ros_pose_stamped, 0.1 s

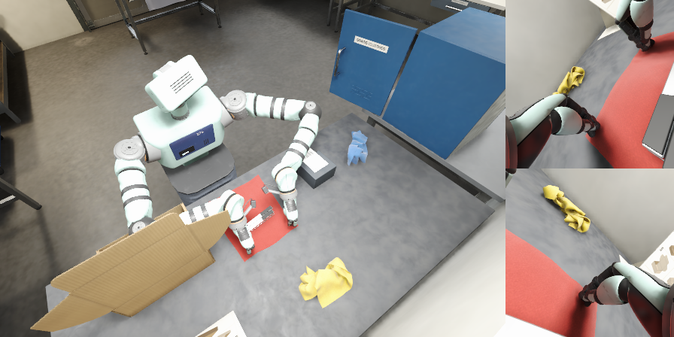R 567 -26 19, 3 -1 -100, 98 -20 3, 0, tips 12 42 104, 19 40 105, 4 38 105. L 571 156 18, 3 -1 -100, -96 27 -4, 0, tips 13 -45 103, 18 -43 106, 4 -39 105. Base. Camera 884 -138 925, -54 28 -79, 54 84 -7
right_pose: {position: {x: 0.5668, y: -0.0258, z: 0.0185}, orientation: {x: 0.776, y: 0.631, z: 0.009, w: 0.012}}
right_gripper: {position: 0.0000}
right_thumb: {thumb_x: 0.0121, thumb_y: 0.0419, thumb_z: 0.1039}
right_index: {index_x: 0.0187, index_y: 0.0404, index_z: 0.1050}
right_middle: {middle_x: 0.0040, middle_y: 0.0380, middle_z: 0.1052}
left_pose: {position: {x: 0.5714, y: 0.1563, z: 0.0178}, orientation: {x: -0.602, y: 0.798, z: -0.015, w: 0.010}}
left_gripper: {position: 0.0000}
left_thumb: {thumb_x: 0.0127, thumb_y: -0.0452, thumb_z: 0.1029}
left_index: {index_x: 0.0183, index_y: -0.0431, index_z: 0.1058}
left_middle: {middle_x: 0.0043, middle_y: -0.0391, middle_z: 0.1047}
base: {forward: 0.0000, left: 0.0000, turn_left: 0.000}

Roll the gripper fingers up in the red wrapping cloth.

right_pose: {position: {x: 0.5660, y: -0.0258, z: 0.0199}, orientation: {x: 0.776, y: 0.631, z: 0.009, w: 0.012}}
right_thumb: {thumb_x: 0.0131, thumb_y: 0.0479, thumb_z: 0.1019}
right_index: {index_x: 0.0167, index_y: 0.0344, index_z: 0.1030}
right_middle: {middle_x: 0.0040, middle_y: 0.0370, middle_z: 0.1042}
left_pose: {position: {x: 0.5696, y: 0.1559, z: 0.0192}, orientation: {x: -0.602, y: 0.798, z: -0.015, w: 0.010}}
left_thumb: {thumb_x: 0.0137, thumb_y: -0.0472, thumb_z: 0.1009}
left_index: {index_x: 0.0173, index_y: -0.0361, index_z: 0.1028}
left_middle: {middle_x: 0.0033, middle_y: -0.0391, middle_z: 0.1037}
base: {forward: 0.0000, left: -0.0002, turn_left: 0.000}
